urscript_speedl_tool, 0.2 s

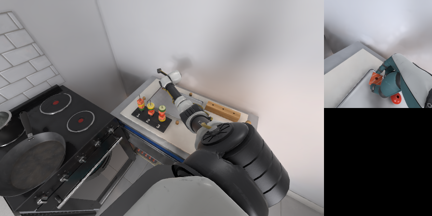R 18 623 733, -38 92 11, 27 0 96, 15, tips 15 25 125, 15 66 126, 7 45 66, -10 42 59, -22 40 54. Base. Head -43 50. Camera 688, 0 77 63, 100 0 0

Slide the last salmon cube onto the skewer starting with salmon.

speedl(in_tool([0.027, -0.138, -0.114, -0.07, 0.00, 0.14]), a=5)
rq_move(255)
set_thumb([0.000, 0.000, 0.000])
set_index([0.000, 0.000, 0.000])
set_middle([0.000, 0.000, 0.000])
set_ring([0.000, 0.000, 0.000])
set_little([0.000, 0.000, 0.000])
set_base([0.000, 0.000, 0.00])
set_head([0.00, 0.00])
